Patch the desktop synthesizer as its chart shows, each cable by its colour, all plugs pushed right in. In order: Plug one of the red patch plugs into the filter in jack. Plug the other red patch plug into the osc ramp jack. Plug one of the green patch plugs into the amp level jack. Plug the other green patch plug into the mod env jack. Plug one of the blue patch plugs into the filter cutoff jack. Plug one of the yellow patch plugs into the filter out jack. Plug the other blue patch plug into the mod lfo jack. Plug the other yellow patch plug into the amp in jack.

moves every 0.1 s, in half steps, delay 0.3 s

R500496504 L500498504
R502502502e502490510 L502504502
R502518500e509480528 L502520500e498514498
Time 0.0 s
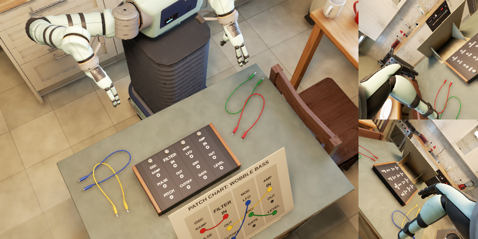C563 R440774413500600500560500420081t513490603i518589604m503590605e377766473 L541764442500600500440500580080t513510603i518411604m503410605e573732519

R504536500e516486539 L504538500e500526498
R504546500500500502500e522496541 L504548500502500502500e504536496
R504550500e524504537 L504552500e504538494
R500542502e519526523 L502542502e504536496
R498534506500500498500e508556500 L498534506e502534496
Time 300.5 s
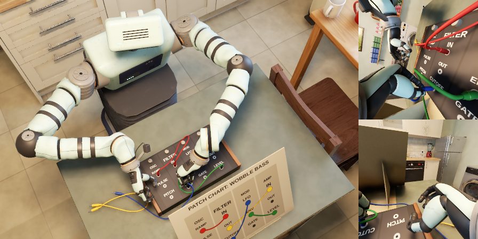C563 R475827344567572483482493402016t514519590i514559591m506536562e376790377 L503830353514591461593500536000t510466605i514452606m505463555e549784442

L502508502
hold
hold
R488492497500496504500t501501500i500499500 L502502502t504492498i501509497
R470490495499492512500t500504499i500496499m500500499 L502496504t503500499i500502498m500500503
R446492492499488520500t500501500i500499500m499500500 Lt503508500i499494499m500501506
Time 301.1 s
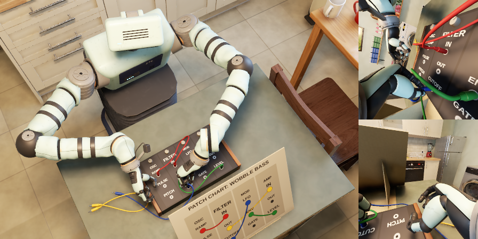C563 R475827344567572483482493402016t514519590i514559591m506536562e376790376 L503831353514591461593500536000t510466605i514452606m505463555e550785442

R426494489499482526500t500505499i500496499m500500499 Lt502511499i499491499m500500504
R418498488499478528500t500500501i500500501m500500501 L500496504498500500500t502511499i499491499m500500502
R416502488499478528500t500502500i500497500m500501500 L500492506t501506500m500500502
R417508486499480530500t500499501i500501501m500500501 L500490508500500500500i500498500m500500502
R419512486499480532500 L497484512
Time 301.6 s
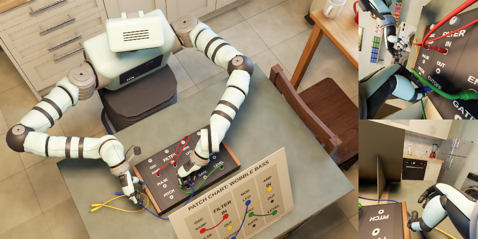C563 R463827342557581488493491401012t514522590i514556591m505536562e366788382 L504831353514591462593500536003t512472605i513448605m505464559e550785442

R421514486499478532500 L495472518m500500502
R421516486501478530500 L493460522
R419518486501478530500 L491450524500502502500i500501500
R420522488499478530500 L493444524500502506500
R426530489499478530500 L493442522495506516500
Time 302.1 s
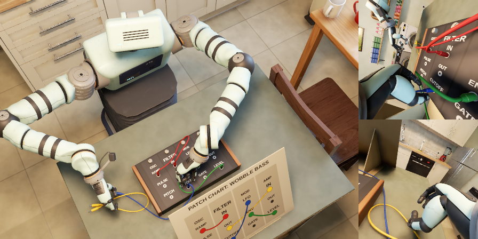C563 R440831338534594496516490402011t514522591i515556592m505536563e353786394 L503828355515591461593500536012t513478605i513443605m505464561e551782444

R434534489499480530500 L495442520493510524500
R454530494499486524500 L495444520491514528500
R472524497499490516500 L491448522491514530500
R488512501 L491450524491514532500
R498500502 L489450526491514532500
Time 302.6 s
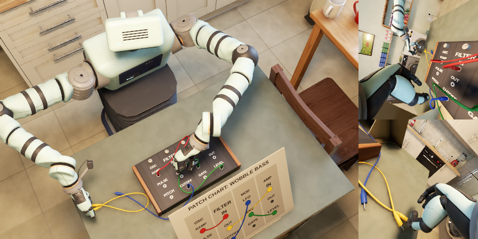C563 R418839334508600500537498407012t514522591i515556592m505536563e347786401 L500813360503591458594511531012t513478605i513443605m505464563e554779449

L487450527491514532500
L487454525491514530500
L489462522493510524500
L491472516495506516500
L496486510
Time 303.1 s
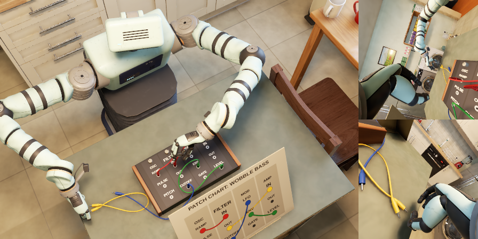C563 R414843334501600500542500409012t514522591i515556592m505536563e346786401 L496799366472583452590540517012t513478605i513443605m505464563e561786453

L498494506
hold
hold
R498512502
R496528502498500502500
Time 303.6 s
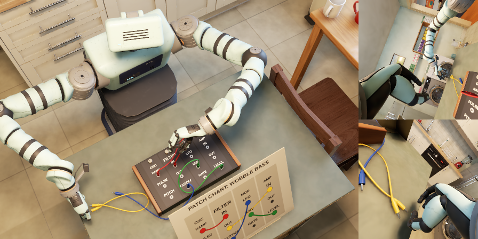C563 R414843334501600500542500409012t514522591i515556592m505536563e347786401 L494793369460577450585551511012t513478605i513443605m505464563e563789454

R496534500
R496532502
R500522504
R506512504
R512504507
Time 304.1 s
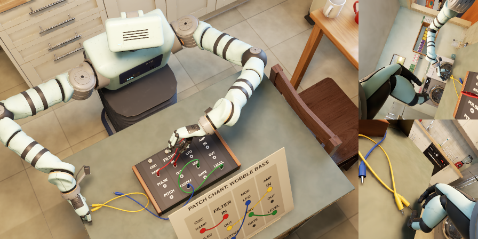C563 R413849333500600500541500409012t514522591i515556592m505536563e347787401 L494793369460577451585551511012t513478605i513443605m505464563e563789454

R516498511
R516496511
R516496509
R516496509
R514496509
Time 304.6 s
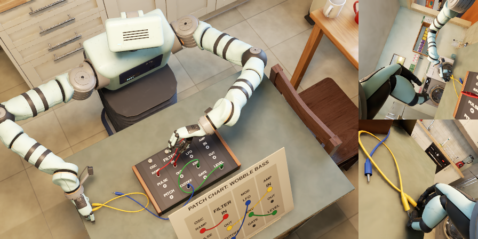C563 R415852334500600500542500409012t514522591i515556592m505536563e348788399 L494793369460577451585551511012t513478605i513443605m505464563e563789454

R508498506
hold
hold
hold
hold
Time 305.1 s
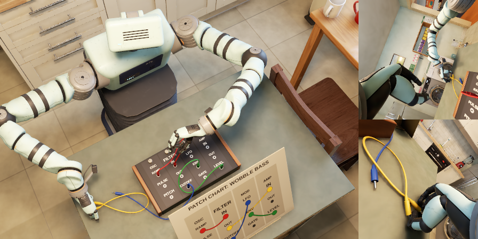C563 R418852336500600500542500409011t514522591i515556592m505536563e349788398 L494793369460577451585551511012t513478605i513443605m505464563e563789454

Rt501505500i501495500
hold
Ri500495500
Ri500495500
Rt500501500i500495500
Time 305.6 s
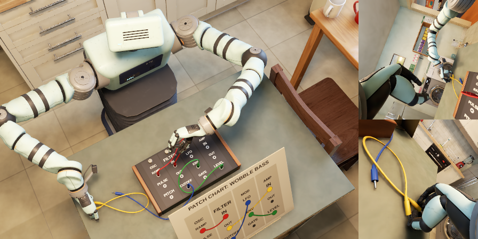C563 R418852336500600500542500409008t514524591i515554592m505536563e349788398 L494793369460577451585551511012t513478605i513443605m505464563e563789454

Rt500502500i501495500
Ri501495500
R502498504t500500499i500499499
Rt500502498i500498498m500500498
Rt500503498i500497498m500500497
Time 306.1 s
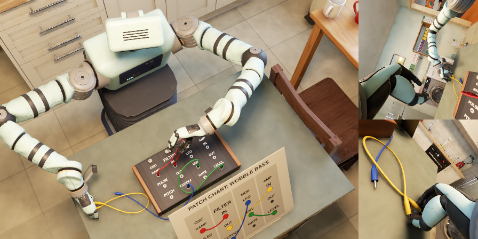C563 R418852336500600500542500409002t515528591i516547592m505536563e349788398 L494793369460577451585551511012t513478605i513443605m505464563e563789454

Rt501504498i501496498
R500496502m500500497
Rm500500497
Rt500504499
Rm500500497
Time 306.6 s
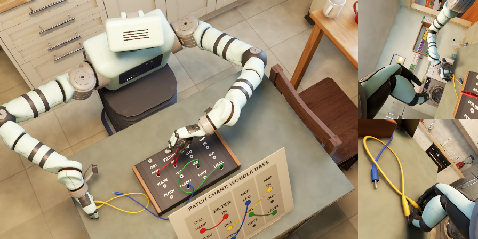C563 R418852336500600500542500409001t515528590i516546591m505536560e349788398 L494793369460577451585551511012t513478605i513443605m505464563e563789454

Rt500505498i500496498
R500492502t501506498i501495498m500500497
R500486502i501494498
R502478502i501494497m500501498
R502474504
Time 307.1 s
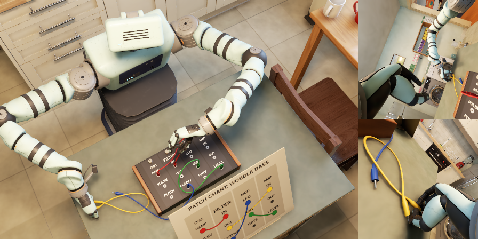C563 R418852336500600500542500409000t515528590i516546591m505537556e349788398 L494793369460577451585551511012t513478605i513443605m505464563e563789454

R496470510t501506497m500501499
R491468516i501494497
R489470520
R489478520
R493486512
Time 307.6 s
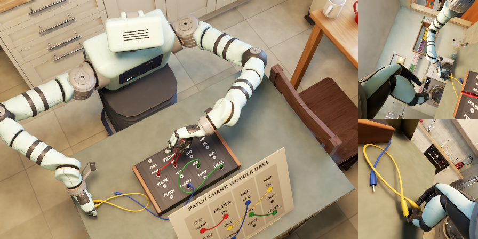C563 R417847337500600499542500409000t515529590i516546592m505538553e348787399 L494793369460577451585551511012t513478605i513443605m505464563e563789454

hold
R500496502
hold
R500494506
R493490516500494500500
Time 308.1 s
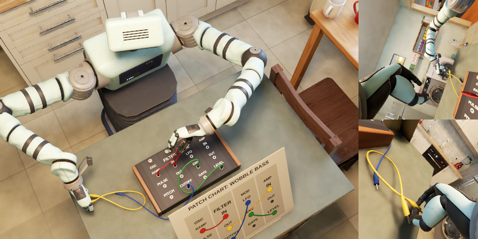C563 R416843339500600500542500409000t515529590i516546592m505538553e346786403 L494793369460577451585551511012t513478605i513443605m505464563e563789454

R483486527500488500500
R470480547500478500500
R459476564500470500500
R455476570500468500500
R455478568502470500500
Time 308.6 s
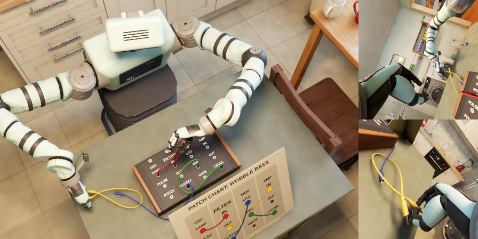C563 R413842343500600500548500412000t515529590i516546592m505538553e343785407 L494793369460577451585551511012t513478605i513443605m505464563e563789453

R466482553502476500500e481506557
R478488535502484500500e486510535
R489494520502490500500
hold
hold
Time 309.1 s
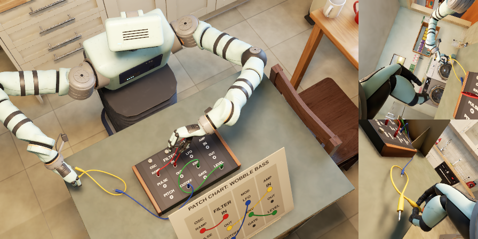C563 R402837359500600499568499427000t515529590i516546592m505538553e336783428 L494793369460577451585551511012t513478605i513443605m505464563e563790453

hold
hold
hold
hold
hold
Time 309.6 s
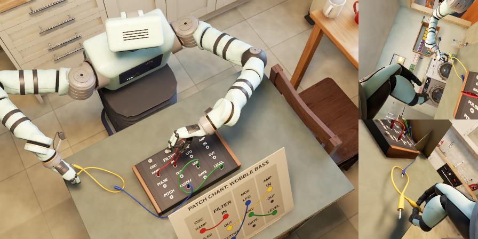C563 R401837361500600500570500429000t515529590i516546592m505538553e335783431 L494793369460577451585551511012t513478605i513443605m505464563e563789453

hold
hold
hold
hold
hold
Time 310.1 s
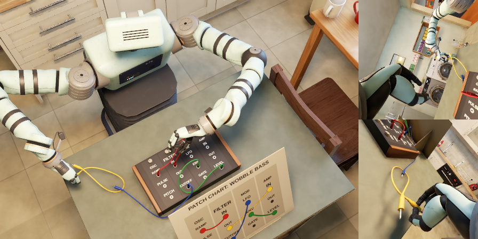C563 R401837361500600500570500429000t515529590i516546592m505538553e335783431 L494793369460577451585551511012t513478605i513443605m505464563e563789453

hold
hold
hold
hold
hold
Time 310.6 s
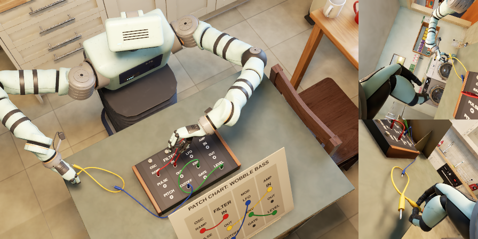C563 R401837361500600500570500429000t515529590i516546592m505538553e335783431 L494793369460577451585551511012t513478605i513443605m505464563e563789453

hold
Rt500505498i502493496
hold
hold
hold
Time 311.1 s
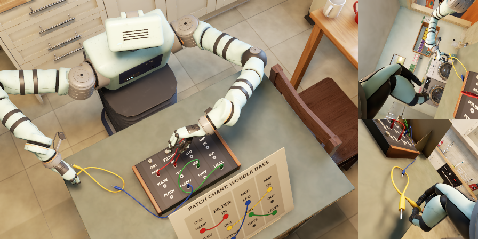C563 R401837361500600500570500429000t515529590i516546592m505538553e335783431 L494793369460577451585551511012t513478605i513443605m505464563e563789453

hold
hold
hold
hold
hold
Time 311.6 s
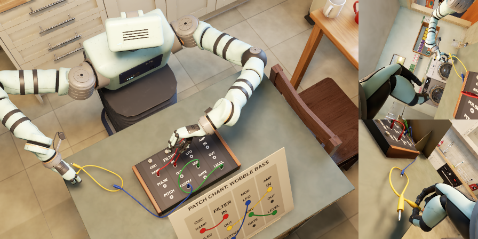C563 R401837361500600500570500429000t515529590i518545592m505538553e335783431 L494793369460577451585551511012t513478605i513443605m505464563e563789453

hold
hold
hold
hold
Rt502506498
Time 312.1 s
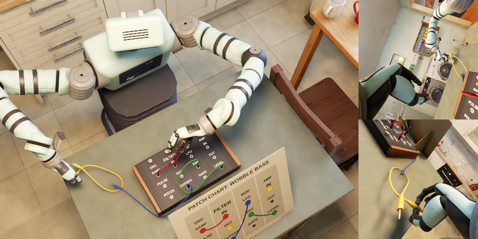C563 R401837361500600500570500429000t515529590i518545592m505538553e335783431 L494793369460577451585551511012t513478605i513443605m505464563e563789453

hold
hold
hold
hold
hold
hold
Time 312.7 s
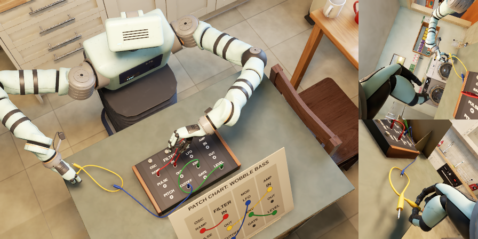C563 R401837361500600500570500429001t516528591i518545592m505538553e335783431 L494793369460577451585551511012t513478605i513443605m505464563e563789453

hold
hold
hold
hold
R502486502496500504500
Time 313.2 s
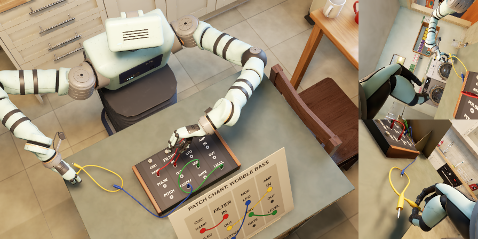C563 R401837361500600500570500429001t516528591i518545592m505538553e335783431 L494793369460577451585551511012t513478605i513443605m505464563e563789453

R504474504490500510500
R508460504485500515500
R512448505481500521500
R518444503477500523500
R520442503475500523500
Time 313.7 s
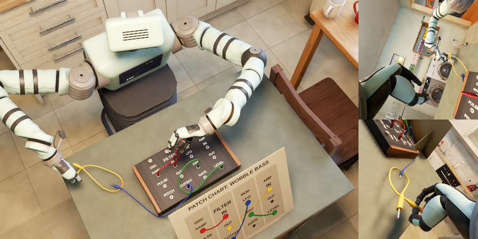C563 R401834361497600496570500429001t516528591i518545592m505538553e335783431 L494793369460577451585551511012t513478605i513443605m505464563e563789453

R522444501475500525500
R524444501475500525500e514500451
R524444501475500523500
R524444501477500523500
R524438501481500521500
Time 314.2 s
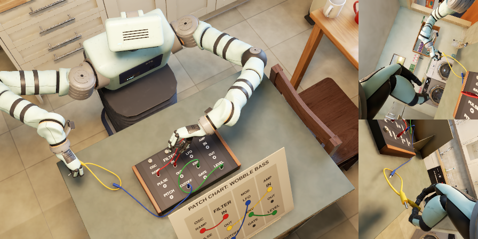C563 R405820360475594475570500429001t516528591i518545592m505538553e337780427 L494793369460577451585551511012t513478605i513443605m505464563e563789453

R524434499485500515500
R518442499490500510500
R510458500
R506476504498500502500
R502490504
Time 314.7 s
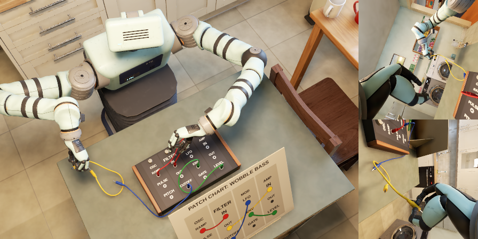C563 R411803359458581458570500429001t516528591i518545592m505538553e343780412 L494793369460577451585551511012t513478605i513443605m505464563e563789453

hold
hold
hold
hold
hold
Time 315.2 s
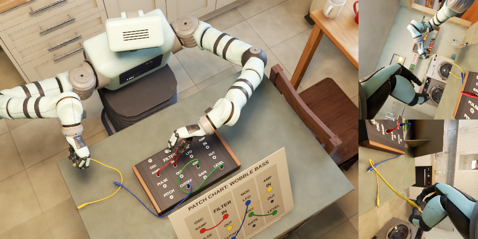C563 R413798358456579456570500429001t516528591i518545592m505538553e345781407 L494793369460577451585551511012t513478605i513443605m505464563e563789453

hold
hold
hold
hold
hold
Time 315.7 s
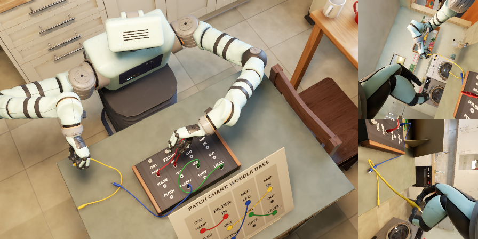C563 R413798358456579456570500429001t516528591i518545592m505538553e345781407 L494793369460577451585551511012t513478605i513443605m505464563e563789453

hold
hold
hold
hold
hold
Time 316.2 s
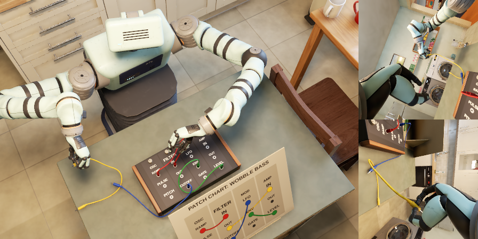C563 R413798358456579456570500429001t516528591i518545592m505538553e345781407 L494793369460577451585551511012t513478605i513443605m505464563e563789453

hold
hold
hold
Rt502507497i499494496
hold
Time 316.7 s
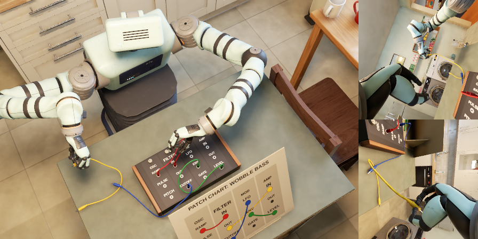C563 R413798358456579456570500429001t516528591i518545592m505538553e345781407 L494793369460577451585551511012t513478605i513443605m505464563e563789453

hold
hold
hold
hold
hold
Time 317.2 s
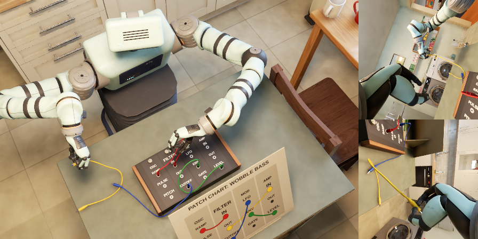C563 R413798358456579456570500429001t517528591i516545591m505538553e345781407 L494793369460577451585551511012t513478605i513443605m505464563e563789453

hold
hold
hold
hold
hold
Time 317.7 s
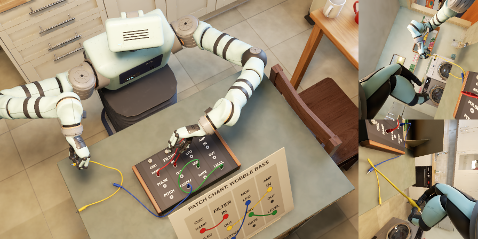C563 R413798358456579456570500429000t517528591i516545591m505538553e345781407 L494793369460577451585551511012t513478605i513443605m505464563e563789453

hold
hold
hold
hold
Rt499507497i501495497
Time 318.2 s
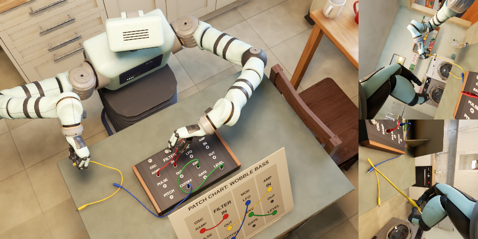C563 R413798358456579456570500429000t517528591i516545591m505538553e345781407 L494793369460577451585551511012t513478605i513443605m505464563e563789453

hold
hold
hold
hold
hold
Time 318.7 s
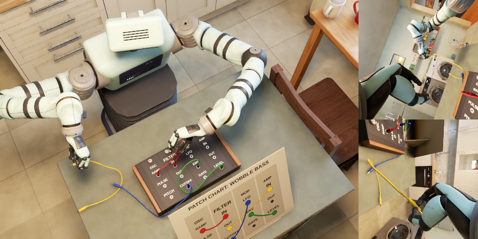C563 R413798358456579456570500429000t516529591i516546592m505538553e345781407 L494793369460577451585551511012t513478605i513443605m505464563e563789453

hold
hold
hold
hold
hold
